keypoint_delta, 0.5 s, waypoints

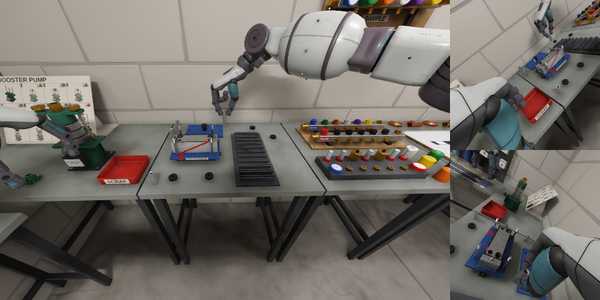R -3 244 581, 0 100 0, -99 0 17, 3, tips 21 41 153, 24 73 155, 9 55 79. L -411 232 254, 0 100 1, -27 1 -96, 83, tips 21 -6 153, 30 -110 154, 5 -110 155. Base. Head -1 37. Camera 1230, 0 61 79, 100 0 0

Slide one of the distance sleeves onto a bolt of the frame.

R451481472497501502506501495t501509498i502490497m500500500 L500500500498500496501500505t500500500i500500500m500500500 B500500500 E500500
